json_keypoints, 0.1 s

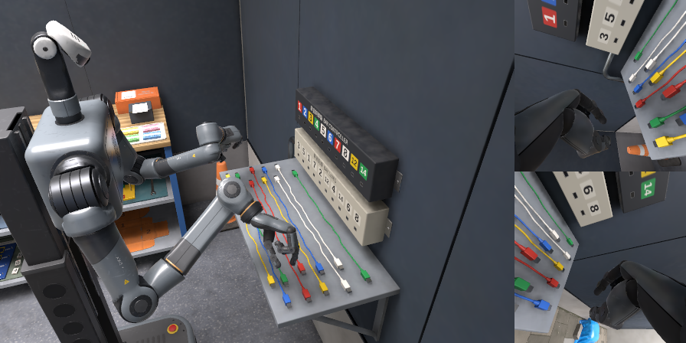R 505 -326 152, -4 -62 -79, 94 -29 18, 11, tips 17 27 124, 25 65 125, 6 44 75, -13 40 67. L 502 302 150, -5 62 -78, -94 -30 -18, 10, tips 17 -27 124, 25 -65 125, 6 -44 75, -13 -40 67. Base. Camera 275 -961 870, 21 81 -55, 96 -28 -4
{"right": {"points": [509.4, -252.3, 246.1, 490.8, -321.7, 148.8, 519.5, -330.6, 154.5], "thumb": [16.6, 27.4, 123.5], "index": [25.1, 64.9, 125.2], "middle": [5.6, 44.1, 74.9], "ring": [-13.1, 40.2, 67.0]}, "left": {"points": [508.6, 226.8, 243.1, 487.9, 297.2, 147.0, 516.3, 306.3, 152.3], "thumb": [16.7, -27.4, 123.5], "index": [25.1, -64.6, 125.1], "middle": [5.6, -43.8, 75.2], "ring": [-13.1, -40.1, 66.9]}, "base": [0.0, 0.0, 0.000]}

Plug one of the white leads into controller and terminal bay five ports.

{"right": {"points": [514.6, -249.5, 242.6, 495.9, -318.8, 145.2, 525.0, -327.8, 151.0], "thumb": [16.2, 26.9, 123.5], "index": [25.2, 65.0, 125.2], "middle": [5.6, 44.1, 74.2], "ring": [-13.1, 40.9, 67.0]}, "left": {"points": [514.2, 226.5, 240.1, 493.4, 296.9, 143.9, 521.9, 306.0, 149.3], "thumb": [16.3, -26.9, 123.5], "index": [25.2, -64.8, 125.2], "middle": [5.6, -43.1, 75.2], "ring": [-13.1, -40.1, 66.2]}, "base": [0.1, 0.0, 0.000]}
